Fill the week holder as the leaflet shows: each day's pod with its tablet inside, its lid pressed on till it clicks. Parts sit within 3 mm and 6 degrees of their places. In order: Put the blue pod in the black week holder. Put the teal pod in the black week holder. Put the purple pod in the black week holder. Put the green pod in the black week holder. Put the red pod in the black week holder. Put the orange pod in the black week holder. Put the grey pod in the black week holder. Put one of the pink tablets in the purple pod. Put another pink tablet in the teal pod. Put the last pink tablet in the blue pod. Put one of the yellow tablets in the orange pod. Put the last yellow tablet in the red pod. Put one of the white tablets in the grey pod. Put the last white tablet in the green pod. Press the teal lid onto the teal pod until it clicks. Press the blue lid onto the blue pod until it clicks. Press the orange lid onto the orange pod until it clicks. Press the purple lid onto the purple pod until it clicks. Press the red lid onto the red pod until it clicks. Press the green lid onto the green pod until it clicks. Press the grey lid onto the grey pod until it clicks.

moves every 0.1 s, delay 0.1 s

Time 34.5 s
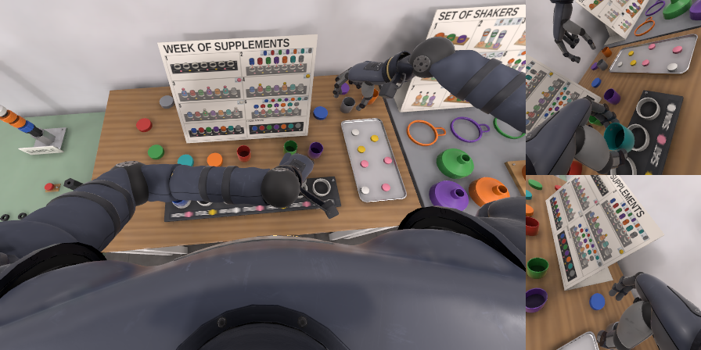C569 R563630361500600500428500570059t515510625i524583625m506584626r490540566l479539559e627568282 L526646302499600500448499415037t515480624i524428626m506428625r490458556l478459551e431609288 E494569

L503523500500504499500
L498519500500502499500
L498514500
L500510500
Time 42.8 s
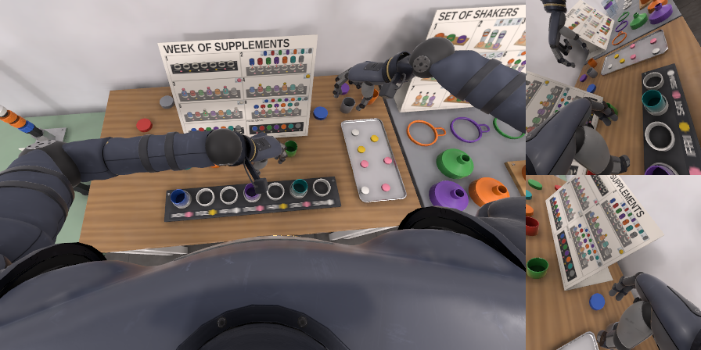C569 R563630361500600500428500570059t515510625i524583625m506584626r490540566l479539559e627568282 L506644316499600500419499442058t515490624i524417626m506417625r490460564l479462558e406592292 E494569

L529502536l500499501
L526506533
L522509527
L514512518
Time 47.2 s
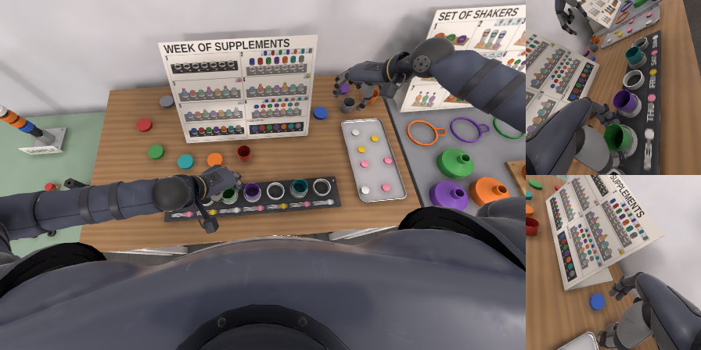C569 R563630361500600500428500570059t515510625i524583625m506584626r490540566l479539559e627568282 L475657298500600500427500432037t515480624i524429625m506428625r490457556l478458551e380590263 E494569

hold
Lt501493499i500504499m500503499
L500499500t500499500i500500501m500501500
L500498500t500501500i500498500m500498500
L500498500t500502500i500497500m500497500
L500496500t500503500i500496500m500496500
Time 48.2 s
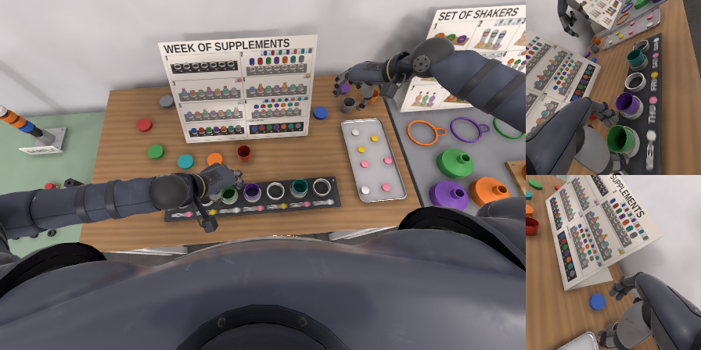C569 R563630361500600500428500570059t515510625i524583625m506584626r490540566l479539559e627568282 L475653298500600500427500432055t515488624i524419626m506419625r490459558l478460552e379589264 E494569

L507480524
L511486535r500500502l500500502
L513492541r500500502
L513496543r500500502
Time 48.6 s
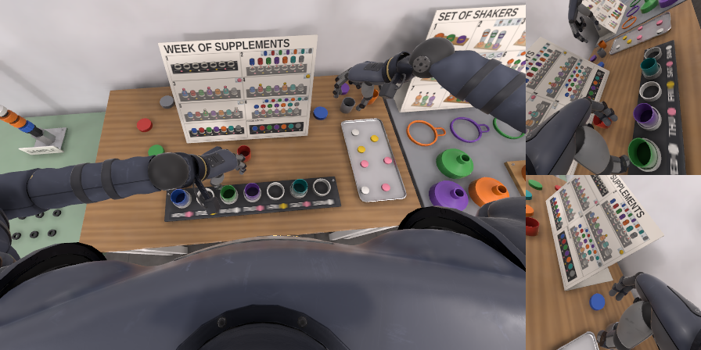C569 R563630361500600500428500570059t515510625i524583625m506584626r490540566l479539559e627568282 L477645307499600500427500432058t515490624i523417626m506417625r490460562l478461556e382586272 E494569

L512499543r500500502l501500502
L511504539r500500502e517497524
L509508533r500500502
L506511522l500500501
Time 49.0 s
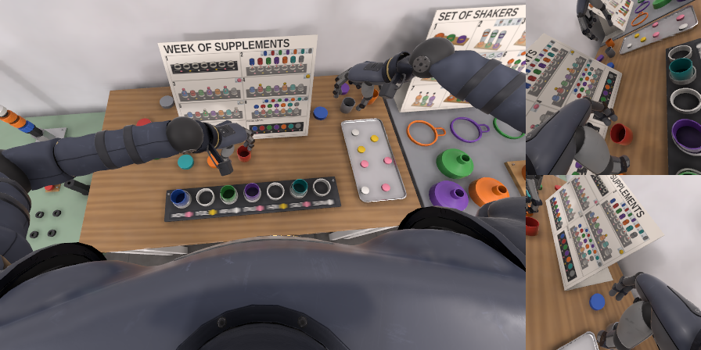C569 R563630361500600500428500570059t515510625i524583625m506584626r490540566l479539559e627568282 L483645326499600500427499432059t515490624i523417626m506417625r490460565l479461559e390585284 E494569

L503513511
L501509503
hold
hold
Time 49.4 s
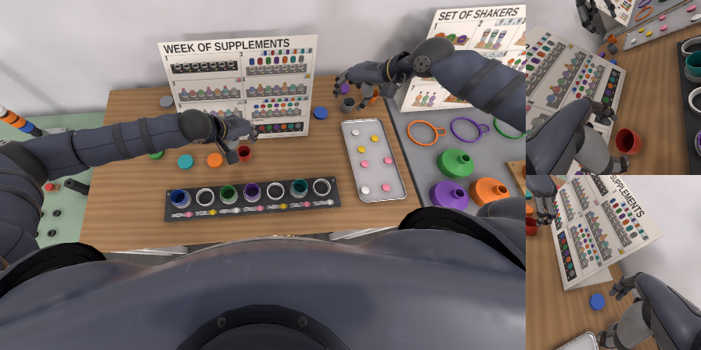C569 R563630361500600500428500570059t515510625i524583625m506584626r490540566l479539559e627568282 L485650332499600500427500432059t515490624i523417626m506417625r490460566l479461560e393586287 E494569

hold
L500512500t500495500i500504500m500504500
L500524499t500494500m500505500
L500523499i500504500m500505500
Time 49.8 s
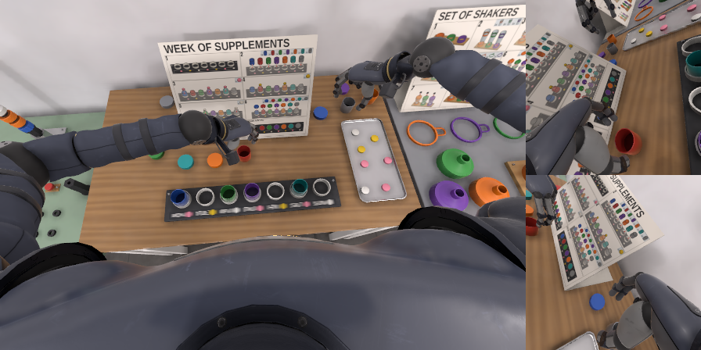C569 R563630361500600500428500570059t515510625i524583625m506584626r490540566l479539559e627568282 L485652333500600500427500432057t515489624i523417626m506418625r490460566l479461560e394587286 E494569

L500515500t500496500i500505500m500505500
L500508500t500496500i500505500m500505500
Lt500496500i500506500m500505500
Lt500496500i500506500m500505500
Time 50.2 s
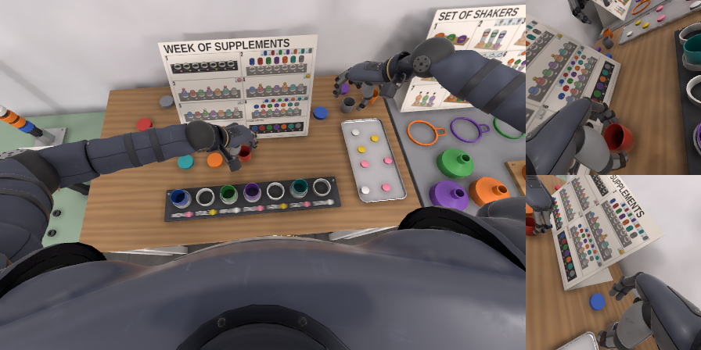C569 R563630361500600500428500570059t515510625i524583625m506584626r490540566l479539559e627568282 L485659332500600500427500432044t515483624i523424626m506425625r490460566l479461560e395591285 E494569

Lt500501500i500506500m500502500
Lt500499500i500502500
Lt500493499i500502499m500502499r500500499l500500499
Lt501486498i500504499m500505499r500500497l501500497
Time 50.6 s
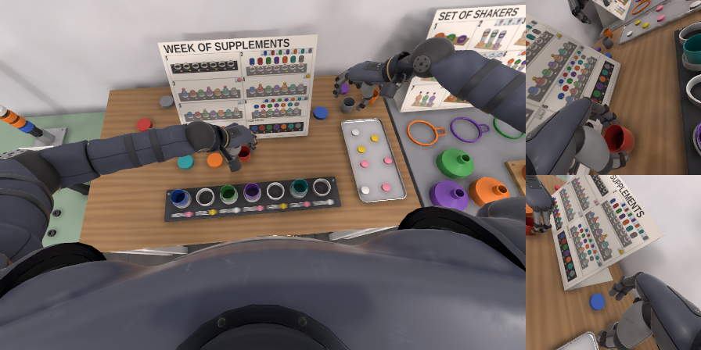C569 R563630361500600500428500570059t515510625i524583625m506584626r490540566l479539559e627568282 L485659332500600500427500432040t515483624i524429626m506428625r490460566l479461560e395591285 E494569

Lt501489498m500504499
L499498500t501489499i499506499m500506499r500500497l501499497
L499489499r500500497
L497480496t501489498i499507498m500506498r500500497l500500498
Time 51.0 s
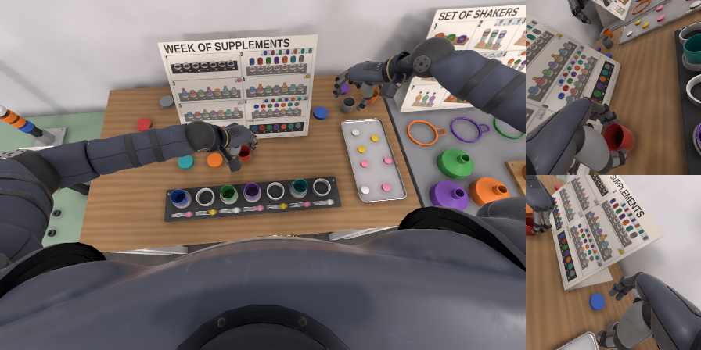C569 R563630361500600500428500570059t515510625i524583625m506584626r490540566l479539559e627568282 L485659332500600500427500432038t515480624i524428626m506428625r490460563l479461556e395591285 E494569

L491476487r500500497l500500498
L483476478t501488498i499506499l500500498
L476479470t501487498r500499497l500499498
L472483464t501485497i499507499m500506498l500499498e469483473
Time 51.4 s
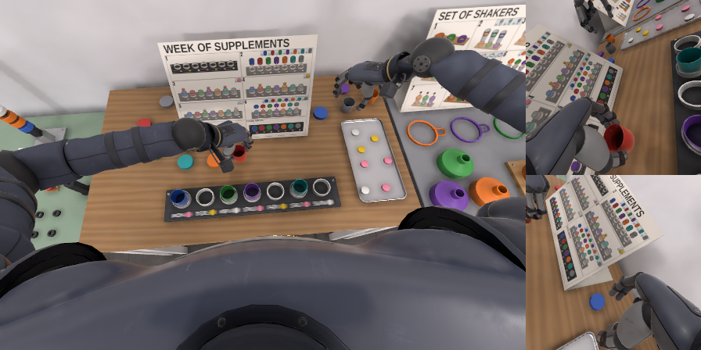C569 R563630361500600500428500570059t515510625i524583625m506584626r490540566l479539559e627568282 L480649327500600500427500432037t515481624i524429625m506428625r490460560l479460554e388586282 E494569

L471489461m500507498r500499498e470482469
L471493461t501485497l500499499
L470498461i499508498r500499499l500499499
L471502462
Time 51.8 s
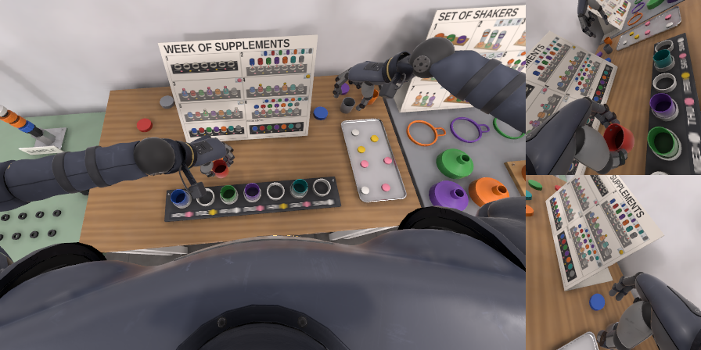C569 R563630361500600500428500570059t515510625i524583625m506584626r490540566l479539559e627568282 L468644310500600501427500432037t515480624i524429626m506428625r490459557l478459552e375579268 E494569

L476509469
L483516479r499499499
L492521489
L498522497
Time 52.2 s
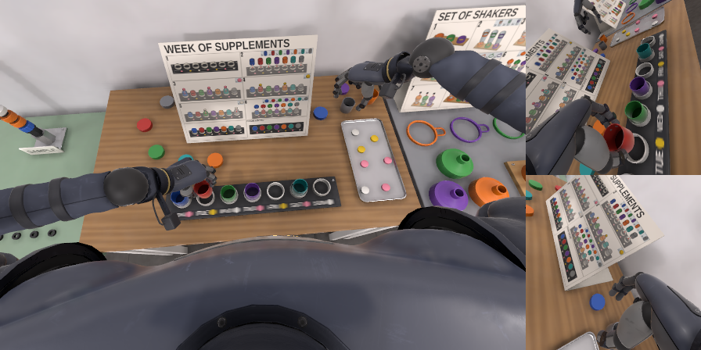C569 R563630361500600500428500570059t515510625i524583625m506584626r490540566l479539559e627568282 L457647297500600501427500432037t515481624i524429625m506428625r490458556l478458551e368574253 E494569

L500518500
L500513500
L500509500
L500506500
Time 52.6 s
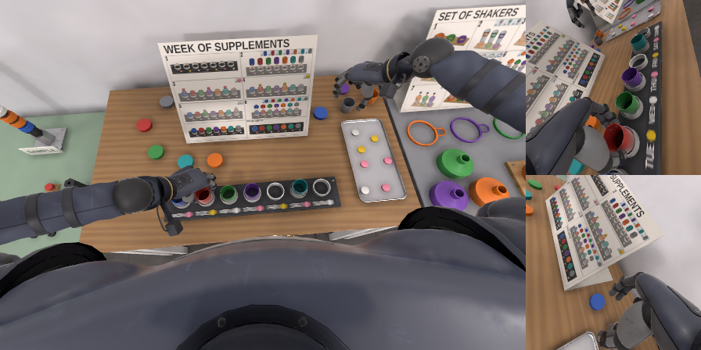C569 R563630361500600500428500570059t515510625i524583625m506584626r490540566l479539559e627568282 L457655296500600500427500432037t515481624i524429625m506428625r490458556l478458551e369577252 E494569

L500503500
hold
hold
R507503506500504500500 L500499500t501489498i499506499m500505499
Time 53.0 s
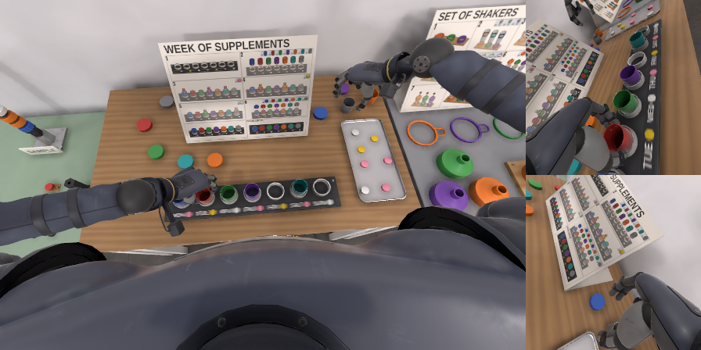C569 R563630361500600500428500570059t515510625i524583625m506584626r490540566l479539559e627568282 L457657296500600500427500432037t515481624i524429625m506428625r490458556l478458551e370578252 E494569

R514506512500509500500 Lt500496500i500502500m500502500
R521506518500512500500 L500498500t500501500i500499500m500499500
R526505522500514500500 L500498500t500502500i500498500m500498500
R530505526500515500500 L500496500t500503500i500497500m500497500
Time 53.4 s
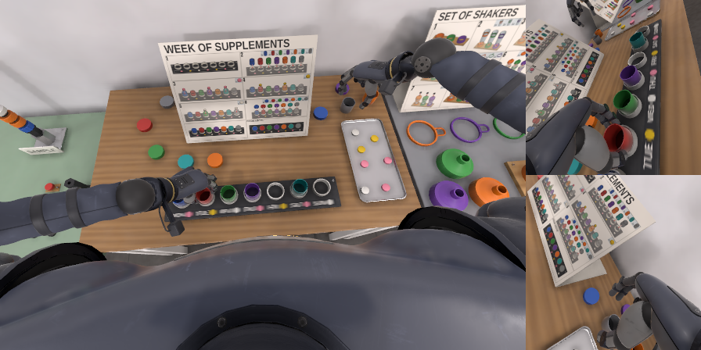C569 R569632366500600500437500577059t515510625i524583625m506584626r490540566l479539559e627569282 L457656296500600500427500432039t515482625i524428626m506428625r490458556l478458551e370578252 E494569

R532506528500516500500 L500493500t500504500i500496500m500496500
R533507529501516500500 L500486500500499500500t500507500i500490500m500491500r500500503l500502504
R534509529501515500500 L499479501500498500500r500501504l500501503
R533512528500515500500 L495472506500497500500t500503500r500502507l501502505
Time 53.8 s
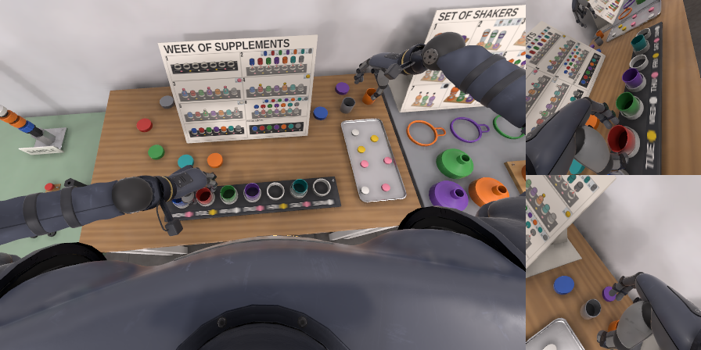C569 R583635378500600500457500590059t515510625i524583625m506584626r490540566l479539559e625571285 L457653296500600500427500431050t515487625i524422626m506422625r490458557l478459552e369576252 E494569

R531516526500516499500e489506514 L490468512500497500500r500500504l501500503
R525520522501516499500 L483469520500497500500r500500503l500500503
R519523517501515499500 L477472527500497500500r500500502l500500502
R511522509500512499500 L473476531500496499500r500500502
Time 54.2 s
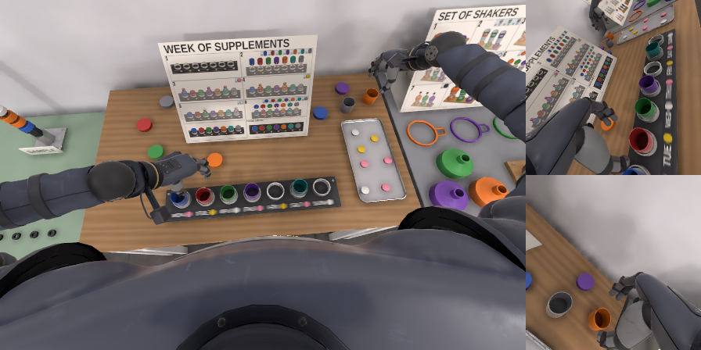C569 R596642389499600500480500598059t515510625i524583625m506584626r490540566l479539559e620574291 L452640301499600500431500428058t515490624i524417626m506417625r490459563l478460557e366568251 E494569

R504518504500510499500 L472480533499496499500r500500502l501500501
R500511501 L471484535500497500500l501500501
L470487535500497500500r500501501
R500500500501500500500 L469489535500496500500
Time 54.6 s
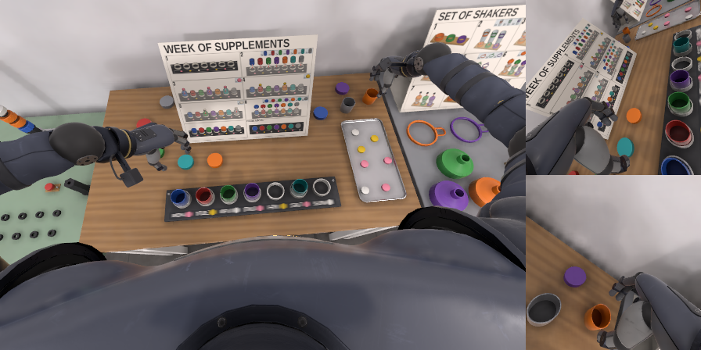C569 R599650392500600499494501600059t515510625i524583625m506584626r490540566l479539559e616578293 L440630316500600500435500424058t515490624i524417626m506417625r490459565l479460559e364560250 E494569

L469491536500496500500l500500501e500493507
L469494536500497500500
L469496536500497501500
L472500533500496501500
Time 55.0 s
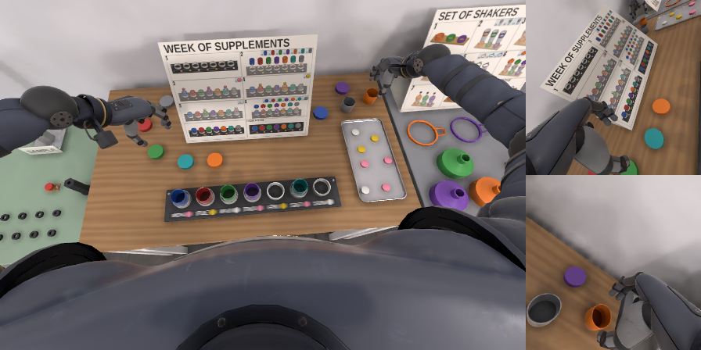C569 R599649392500600500494500600059t515510625i524583625m506584626r490540566l479539559e617578293 L426626332500600500439500421058t515490624i524417626m506417625r490460566l479461560e364557252 E494569

L476504528500496500500
L482508520501497500500
L489510512
L495507505500499500500
